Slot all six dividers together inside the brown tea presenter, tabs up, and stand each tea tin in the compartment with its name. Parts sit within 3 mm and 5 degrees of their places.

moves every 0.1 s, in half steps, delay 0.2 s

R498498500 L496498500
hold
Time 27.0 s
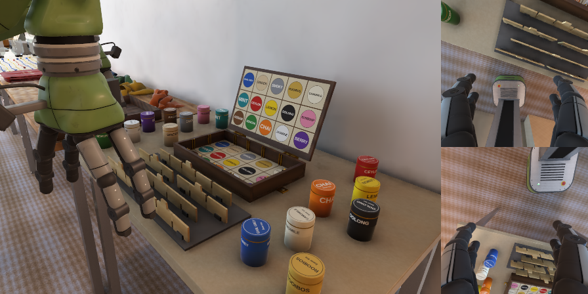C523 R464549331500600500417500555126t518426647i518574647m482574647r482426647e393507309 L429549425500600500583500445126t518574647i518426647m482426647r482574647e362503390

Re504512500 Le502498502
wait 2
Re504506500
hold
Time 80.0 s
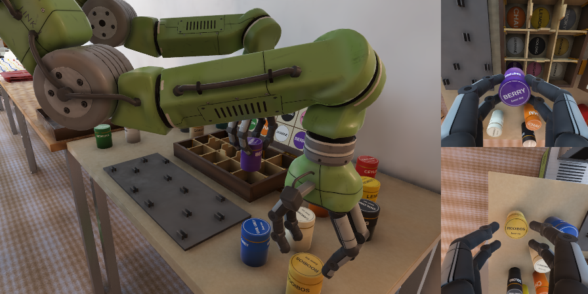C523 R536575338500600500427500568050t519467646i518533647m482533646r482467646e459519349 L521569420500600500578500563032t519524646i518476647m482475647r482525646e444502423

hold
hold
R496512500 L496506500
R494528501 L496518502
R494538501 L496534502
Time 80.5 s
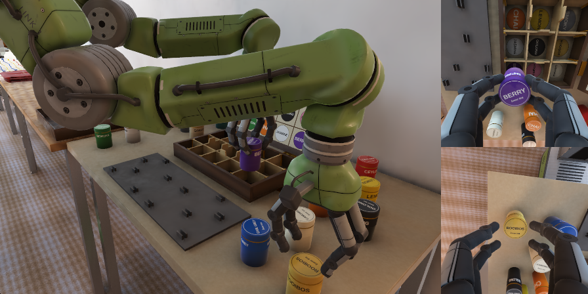C523 R536575338500600500427500568050t519467646i518533647m482533646r482467646e459519349 L521569420500600500578500563032t519524646i518476647m482475647r482525646e444502423

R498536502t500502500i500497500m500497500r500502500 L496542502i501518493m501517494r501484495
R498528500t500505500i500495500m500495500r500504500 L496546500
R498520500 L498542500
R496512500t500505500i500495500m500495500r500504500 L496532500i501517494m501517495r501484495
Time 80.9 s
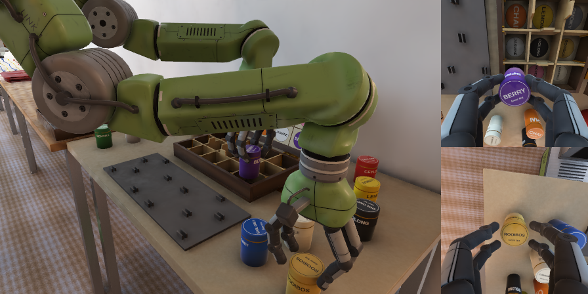C523 R535582338500600500427500568050t519467646i518533647m482533646r482467646e459520349 L521575420499600500578500563032t519524646i518476647m482475646r482525646e444501423

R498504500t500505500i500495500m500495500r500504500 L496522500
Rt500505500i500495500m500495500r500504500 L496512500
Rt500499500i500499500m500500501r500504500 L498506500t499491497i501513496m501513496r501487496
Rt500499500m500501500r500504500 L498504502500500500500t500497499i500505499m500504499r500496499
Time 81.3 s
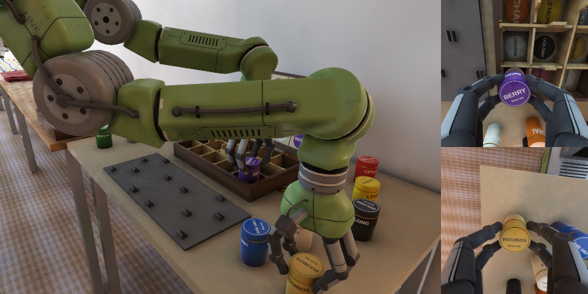C523 R535586338500600500427500568038t519473646i518528647m482527647r482471646e459521349 L521583420500600500578500563032t519524646i518476646m482476646r482525646e446500423

R498496500t500502499i500497499m500498499r500501500 Lt500501500i500499500m500499500r500501500
R498476502t500507498i500491497m500490497r500507498 L496502500t500501500i500499500m500499500r500501500
R498452502t500510497i500486496m500486496r500512496 Lt500502500i500499500m500499500r500502500
R497420508500498500500i500486496m500486496r500513496 Lt500502500i500498500m500498500r500502500
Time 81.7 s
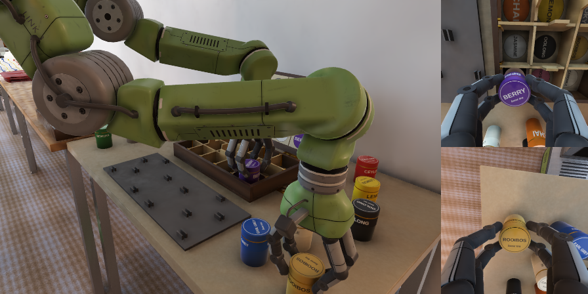C523 R535585338500600500427500568038t519473647i518527647m482527647r482474647e459521349 L521584420500600500578500563034t519525646i518475647m482474646r482526646e447499423

R497404516500494502500t500511497i500485496m500486496r500514496 L496496502t500503500i500497500m500497500r500503500
R498406544500484500500t500511497i500484496m500485496r500515496 L496482502t500503500r500503500
R497426572500474500500t500512497i500483495m500484495r500516495 L496466500r500502500
R497456594500468502500 L496452500i500499500r500500501
